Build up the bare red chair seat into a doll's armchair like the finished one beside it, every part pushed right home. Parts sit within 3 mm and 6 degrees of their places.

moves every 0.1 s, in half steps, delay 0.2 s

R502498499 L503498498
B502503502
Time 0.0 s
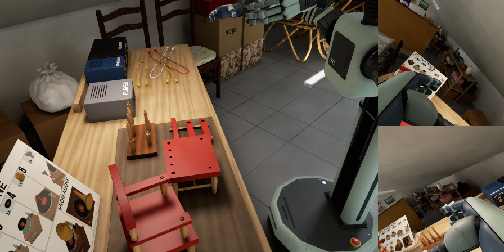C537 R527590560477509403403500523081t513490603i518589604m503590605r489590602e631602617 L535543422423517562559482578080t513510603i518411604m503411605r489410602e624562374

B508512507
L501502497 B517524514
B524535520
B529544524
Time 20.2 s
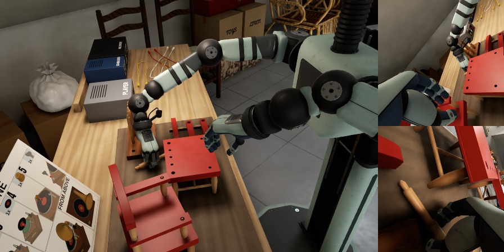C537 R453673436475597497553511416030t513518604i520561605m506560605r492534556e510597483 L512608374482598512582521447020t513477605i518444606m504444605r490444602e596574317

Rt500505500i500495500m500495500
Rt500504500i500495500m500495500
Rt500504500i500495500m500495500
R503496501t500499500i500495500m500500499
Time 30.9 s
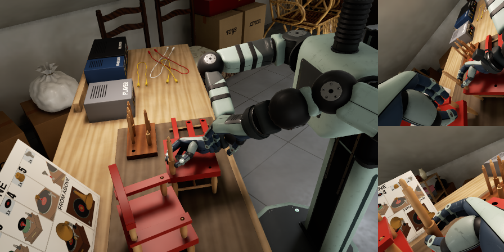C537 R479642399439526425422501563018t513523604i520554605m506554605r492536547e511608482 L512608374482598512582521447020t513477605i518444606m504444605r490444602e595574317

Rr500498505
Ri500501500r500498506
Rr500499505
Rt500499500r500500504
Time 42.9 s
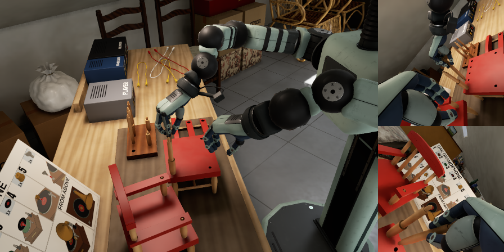C537 R478622406483598490416480449005t512528604i520544606m505547605r492534551e531584487 L512608374482598512582521447020t513477605i518444606m504444605r490444602e602569325

hold
R503498501502498499500t502506499i500501499r500501499
R496500498511498495500
R494504494521500492500
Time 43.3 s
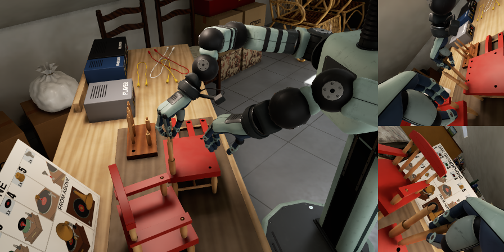C537 R478623406483598490417480449005t512528604i520544606m505547605r492534551e531584487 L512608374482598511582521447020t513477605i518444606m504444605r490444602e602569325

R498506497517500494500
R503508501
R501510506
R501510506
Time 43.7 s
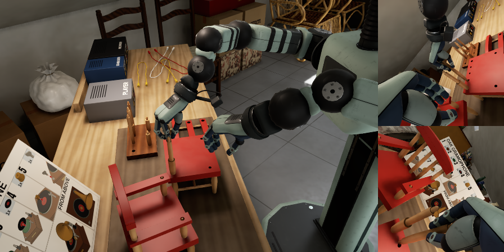C537 R477624405487599500416489446005t513528605i520544606m505547605r492535550e533581479 L512608373482598512582521447020t513477605i518444606m504444605r490444602e602569325

R502498503t502507498i500500499
R501496502i500500499r500500499
Ri500500499 L502500499
Ri500500499m500497499
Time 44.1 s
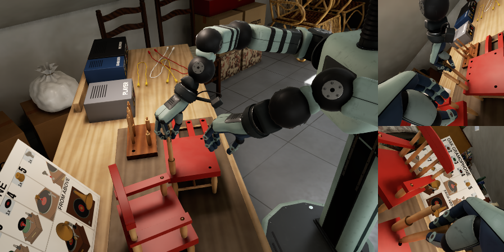C537 R477624406487599500416489446005t513528605i520544606m505547605r492535550e533581479 L512608374482598511582521447020t513477605i518444606m504444605r490444602e602569326

Ri500500499
hold
Rt500505499i500500499m500498500
R502494503i500500499
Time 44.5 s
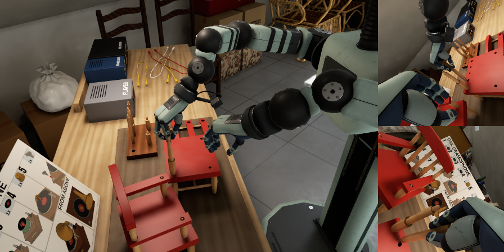C537 R477624405487599500416489446004t514528605i520544606m505547605r492535549e533581479 L512608374482598511582521447020t513477605i518444606m504444605r490444602e602569325

R502488503t500505498i500500499m500498499
Ri500501499r500500501
R504494502
hold
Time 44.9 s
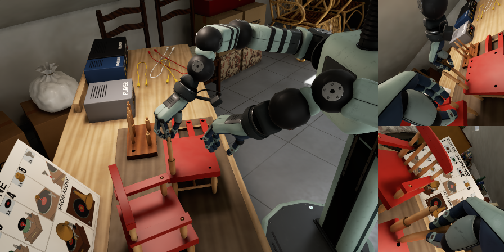C537 R477623406487599500416489446005t513528605i520543606m505547605r492535549e533581479 L512608374482598511582521447020t513477605i518444606m504444605r490444602e602569325

hold
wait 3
R503498505
hold
hold
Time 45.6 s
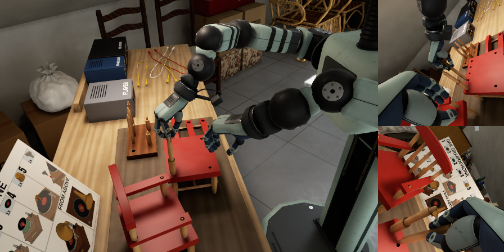C537 R477623406487599500416489446005t513528604i520543606m505547605r492535550e533580479 L512608374482598511582521447020t513477605i518444606m504444605r490444602e602569325

hold
R501500502503500501500
R501502502506500501500
R501504502507500503500
R501508502
